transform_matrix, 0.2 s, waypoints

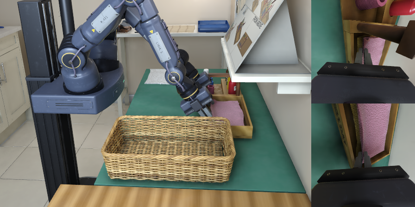R 571 -256 46, 57 0 -82, 82 1 57, 5. L 570 -74 45, 57 0 -82, 82 0 57, 5. Base. Camera 536 -1430 611, -13 91 -39, 99 13 -4
right matrix: -0.007 0.820 0.573 0.571 1.000 0.007 0.001 -0.256 -0.003 0.573 -0.820 0.046; gripper: 0.005
left matrix: -0.005 0.818 0.575 0.570 1.000 0.003 0.003 -0.074 0.001 0.575 -0.818 0.045; gripper: 0.005
base: 0.000 0.000 0.000

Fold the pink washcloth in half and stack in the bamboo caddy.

right matrix: -0.007 0.820 0.572 0.568 1.000 0.007 0.001 -0.256 -0.003 0.572 -0.820 0.051; gripper: 0.017
left matrix: -0.004 0.816 0.578 0.568 1.000 0.001 0.005 -0.074 0.003 0.578 -0.816 0.051; gripper: 0.021
base: 0.000 0.000 0.001
